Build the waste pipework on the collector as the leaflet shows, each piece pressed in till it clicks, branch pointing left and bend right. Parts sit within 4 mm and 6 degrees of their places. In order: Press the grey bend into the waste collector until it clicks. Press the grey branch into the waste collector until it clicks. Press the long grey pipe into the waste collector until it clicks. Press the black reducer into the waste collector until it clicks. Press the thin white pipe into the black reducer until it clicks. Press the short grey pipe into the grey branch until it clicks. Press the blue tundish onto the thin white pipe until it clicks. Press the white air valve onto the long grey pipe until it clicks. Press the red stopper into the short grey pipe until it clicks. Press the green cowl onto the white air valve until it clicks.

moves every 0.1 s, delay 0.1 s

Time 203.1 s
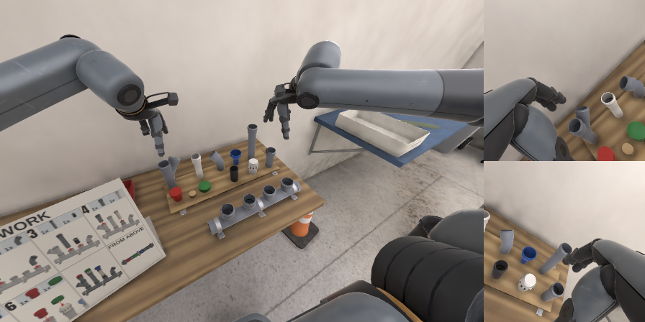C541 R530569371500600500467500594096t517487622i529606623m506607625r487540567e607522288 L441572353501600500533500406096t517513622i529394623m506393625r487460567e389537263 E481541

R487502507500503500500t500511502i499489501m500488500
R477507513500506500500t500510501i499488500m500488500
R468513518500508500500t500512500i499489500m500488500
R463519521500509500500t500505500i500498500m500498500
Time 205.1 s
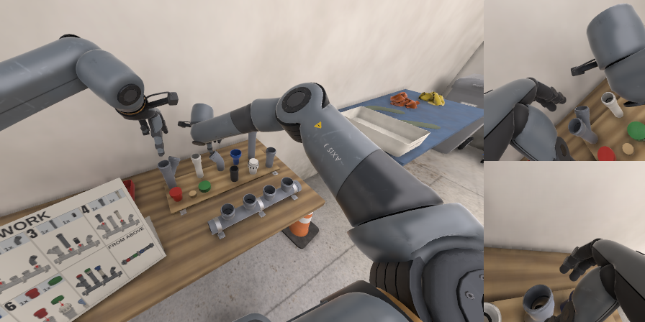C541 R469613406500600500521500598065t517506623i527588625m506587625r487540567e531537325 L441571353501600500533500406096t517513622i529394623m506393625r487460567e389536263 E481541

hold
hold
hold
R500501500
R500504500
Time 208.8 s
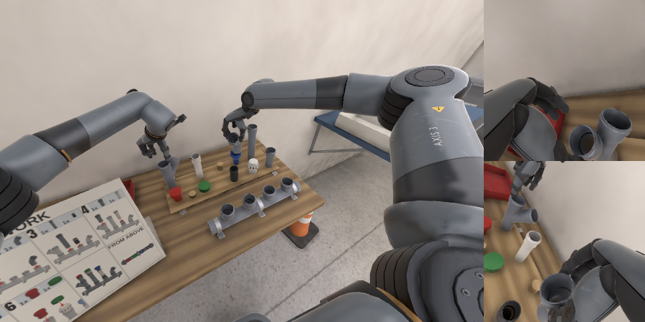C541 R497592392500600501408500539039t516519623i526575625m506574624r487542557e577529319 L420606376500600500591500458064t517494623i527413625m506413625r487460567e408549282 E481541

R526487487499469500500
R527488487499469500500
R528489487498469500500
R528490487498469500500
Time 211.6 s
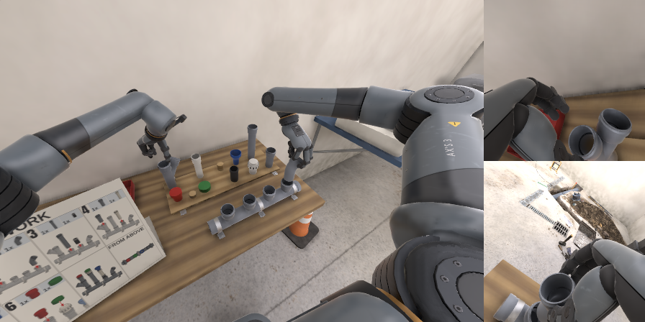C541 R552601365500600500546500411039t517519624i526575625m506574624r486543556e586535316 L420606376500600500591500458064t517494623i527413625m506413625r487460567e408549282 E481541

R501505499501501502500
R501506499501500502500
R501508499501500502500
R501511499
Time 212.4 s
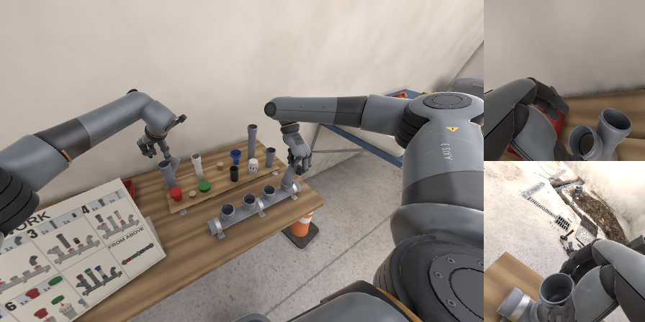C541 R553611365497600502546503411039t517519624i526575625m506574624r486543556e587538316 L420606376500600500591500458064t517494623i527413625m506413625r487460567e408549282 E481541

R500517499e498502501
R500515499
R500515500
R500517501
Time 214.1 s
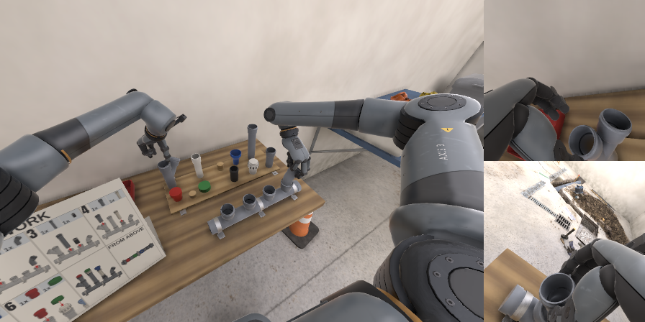C541 R553613365496600502545504411041t516518624i526576625m506574625r486543556e586538316 L420606376500600500591500458064t517494623i527413625m506413625r487460567e409550282 E481541

R499500500t500499500i500501500m500501500 L501511501
R500499500t500498500i500501500m500502500 L501515501
R500497500t500494500i500505500m500505500r500499502 L501518500
R500491500t500490500i501511500m500511500r500499505 L500520500
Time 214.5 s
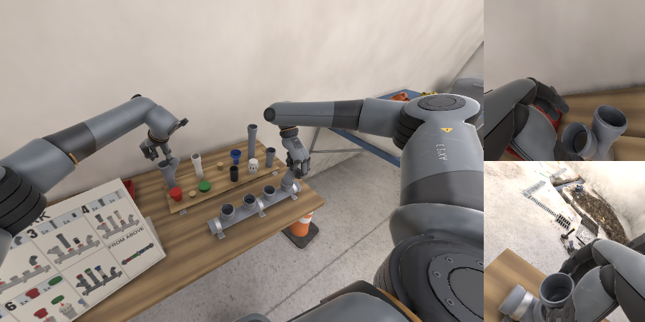C541 R552613365496600502545504411046t516515624i526579625m506577625r486543557e586538316 L421611376500600500591500458064t517494623i527413625m506413625r487460567e410552283 E481541

R500485500t500490500i501514500m500512500r500497507 L500519500t500496500i500502500m500503500
R500479499t500494500i501508500m500507500r500498507 L500514499t500491500i499508500m500508500
R500477499i500501500m500502500r500499505 L500509499t500487500i499512500m500512500
R500481500i500496500r500500503 L500504500t500488500i499512500m500512500
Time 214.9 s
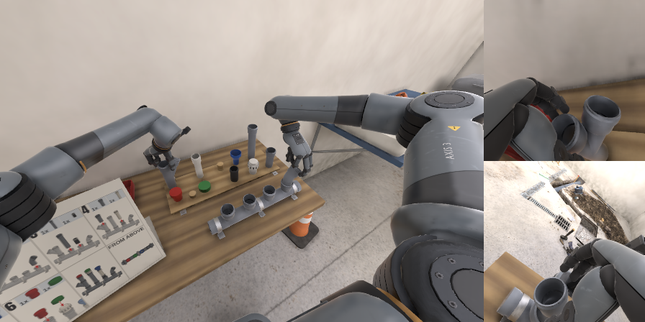C541 R552605365496600502545504411068t516506624i528591625m506588625r487540564e587536315 L421619376500600500591500459054t517488623i527418625m506418625r487460567e411555283 E481541

R500488500t501500500 Lt500490500i499512500m500512500
R500494500t501501500r500500501 Lt500495499i500503499m500503499
Lt502476495i499510498m500509497r500500498
Lt504459486i499517495m500516493r500500497
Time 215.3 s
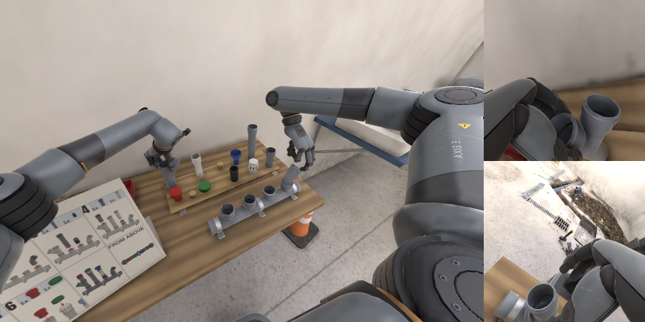C541 R553601365496600502545504411066t517505624i527588625m506588625r487540566e588535314 L421619377500600500591500459042t516485624i526425625m506425625r487460567e411556284 E481541

Lt505455483i498522494m500520492
R499500500500501500500i500501500 L500499499t506455482i498525493m500523491r500500497
R498498502500504500500t500505500i500498500m500498500 L500495499t506456483m500524491r500500497
R497495505500509500500t500501500i500499500m500499500 L500489500
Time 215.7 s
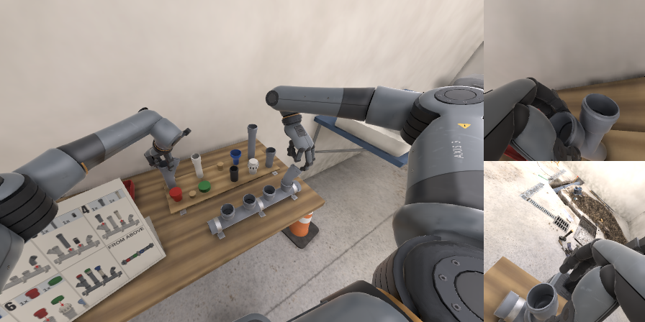C541 R552601365496600502544504410066t517506624i527588625m506588625r487540567e587535315 L421619376500600500591500458039t516481623i526425625m506425624r487460563e411555283 E481541

R494491510500516500500e490498506 L501478500500497500500r500500497
R491489515499523500500e484498509 L503470498500492500500
R488489519499527500500e481501511 L509467494500485500500
R487491522499528500500t500499500e479503511 L516470489500478500500t507455482r500499497
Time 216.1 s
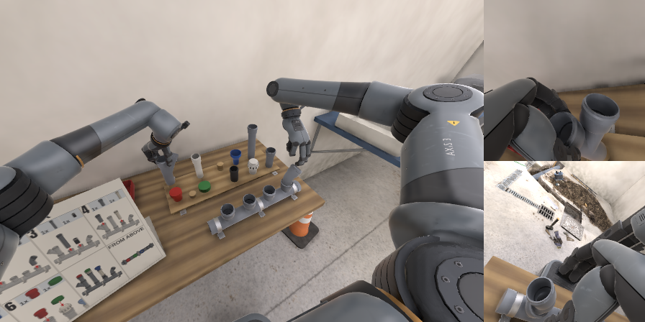C541 R549597371497600502517503402063t517507624i527587625m506587625r487540567e581535318 L422609376500600500594500467039t516481623i526425625m506425624r487460560e413550285 E481541

R486493523499529501500e478504511 L523474486500472500500
R486493523499529501500 L527479483500470500500
R486493523499529500500 L530484480499469500500
R486494522500529500500 L531487479499469500500r500498499e532491509
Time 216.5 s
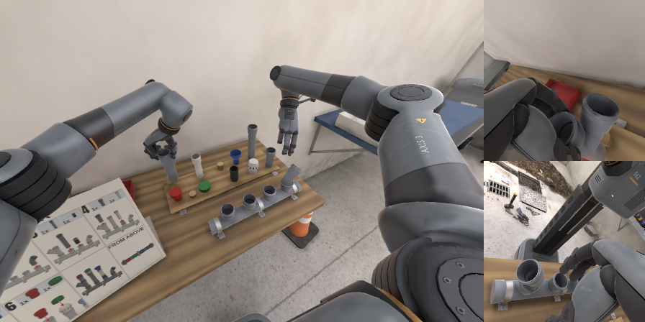C541 R543593381497600501473500404064t517507624i527587625m506587625r487540567e570537323 L432598369501600501600499508039t516481623i526425625m506425624r487459557e424546289 E481541

R486495522500528500500 L532489479499470500500e533483506
R486495522500527500500 L532489479499470500500e536478505
R486496522500527500500 L531490479500471500500e533477503
R487495522500528500500 L530490480500471500500e531479500
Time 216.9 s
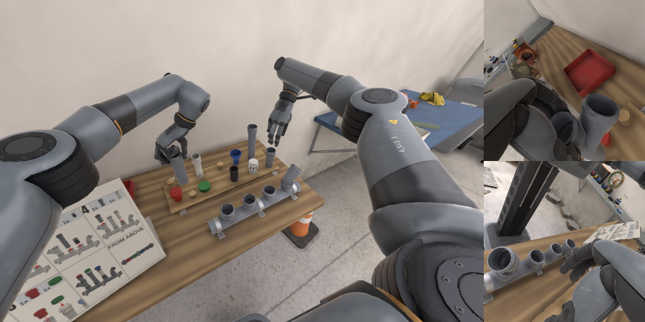C541 R537591391498600501435500424064t517507624i527587625m506587625r487540567e561540326 L446594360500600500586500551039t516481623i526425625m506425624r486457556e438538291 E481541

R486495522500528500500 L530491479500470500500e528483500
R486496523500528500500 L531492479500469500500e522485497
R485497524500529500500e491505502 L532494478500468499500e513487497
R485496524500529500500e500503500 L532494479500468499500e503491498
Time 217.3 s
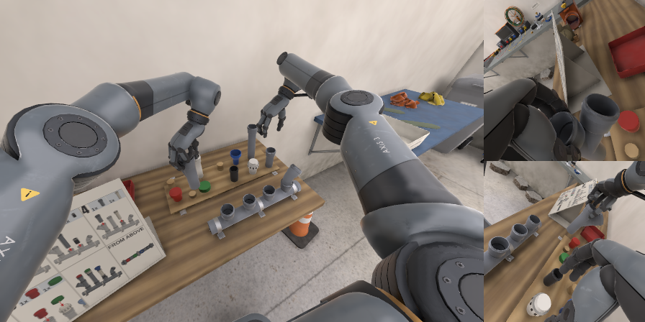C541 R530589401498600501409499459064t517507624i527587625m506587625r487540567e554541327 L459591350499600500554500584039t516481623i526425625m506425624r486457556e447530290 E481541

R486497524500529499500 L532496478499469499500
R485497524500529499500 L532497478499469499500
R485497524501529500500 L532498478500469499500
R485498524501529500500 L532499477500469499500
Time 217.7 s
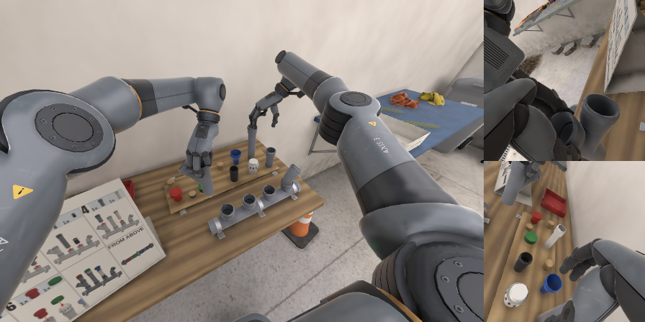C541 R524588411499600499400499503064t517507624i527587625m506587625r487540567e556540327 L474589341500600500510500599039t516481623i526425625m506425624r486457556e444526288 E481541

R486499524501529499500 L531502478500470499500
R486500523501528499500e497494499 L529504481500471499500e486485494
R486503522501527500500e496493499 L522505485499477499500
R487505520501526500500 L513506490499485499500
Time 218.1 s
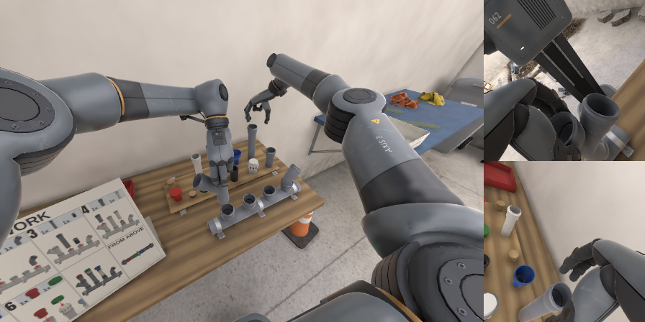C541 R518588422500600500411500545064t517507624i527587625m506587625r487540567e555538327 L486590332499600500467500594039t516481623i526425625m506425624r486457556e438520286 E481541

R491506515500520499500 L507504495500492499500
R494505509500513499500
R497504504501507500500
R500501501501502500500 Lt508455482
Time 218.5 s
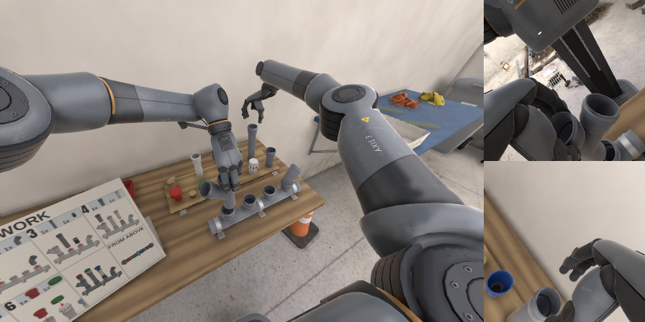C541 R514590427500600499426500568064t517507624i527587625m506587625r487540567e553538327 L489591330500600500458500591039t516481623i526425625m506425624r486457556e437519285 E481541

hold
hold
hold
L500500500
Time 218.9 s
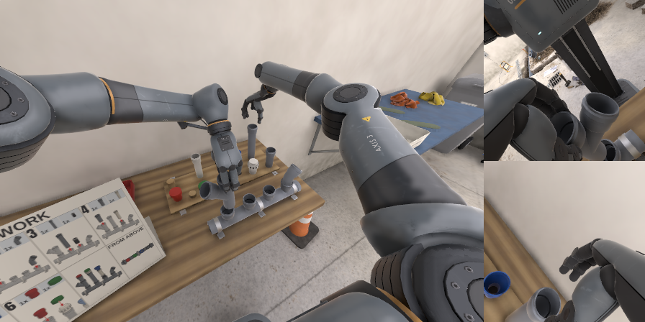C541 R514590428500600500427500568064t517507624i527587625m506587625r487540567e553538327 L489591330500600500458500591039t518482624i526425625m506426624r486457556e436519285 E481541

R500500500
L500502499500500501500
L499504499500501502500
L499505499
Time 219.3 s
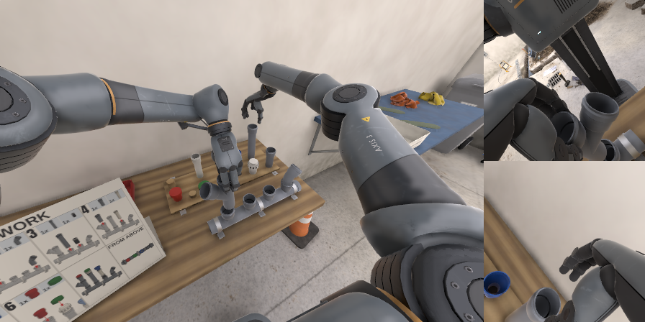C541 R514590428500600500427500568064t517507624i527587625m506587625r487540567e553538327 L489592330499600500458500591039t518482624i526425625m506426624r486457556e437520286 E481541

L499506498500501502500
L498507498500502502500
L499508499
L500510499
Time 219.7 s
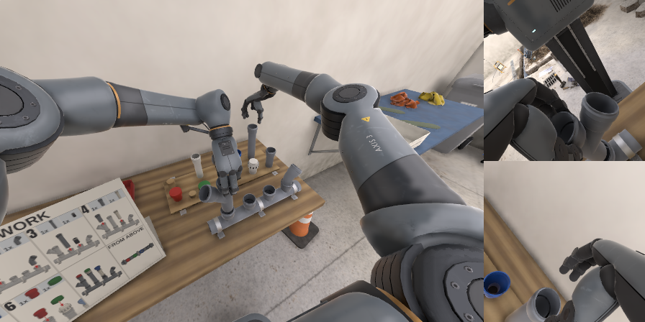C541 R514590428500600500427500568064t517507624i527587625m506587625r487540567e553538327 L488595330497600500460499592039t518482624i526425625m506426624r486457556e438521286 E481541

L500513499t504455482m500522492
L500516500
L500517500
L500515500
